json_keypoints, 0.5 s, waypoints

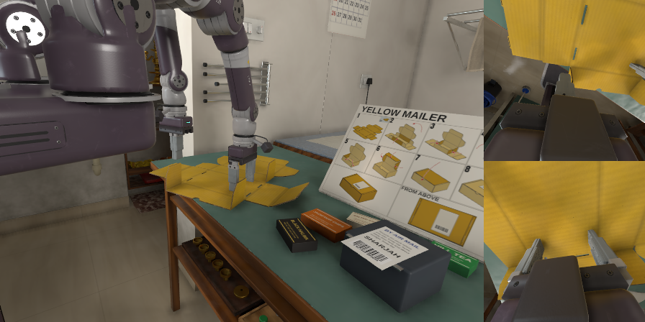R 492 -55 15, 0 0 -100, 98 20 0, 89. L 372 115 91, 0 -1 -100, 20 -98 1, 0. Base. Camera -98 -565 328, 72 63 -30, 67 -75 4
{"right": {"points": [492.4, -54.7, 134.8, 438.9, -65.4, 14.7, 546.1, -43.7, 14.9]}, "left": {"points": [372.3, 116.4, 210.9, 374.4, 105.6, 91.0, 370.4, 125.2, 90.9]}, "base": [0.0, 0.0, 0.000]}

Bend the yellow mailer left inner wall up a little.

{"right": {"points": [489.9, -54.6, 124.3, 436.0, -64.3, 4.3, 543.6, -43.9, 4.3]}, "left": {"points": [399.5, 245.8, 186.8, 402.1, 236.4, 66.8, 398.2, 256.0, 66.9]}, "base": [0.0, -0.2, 0.000]}
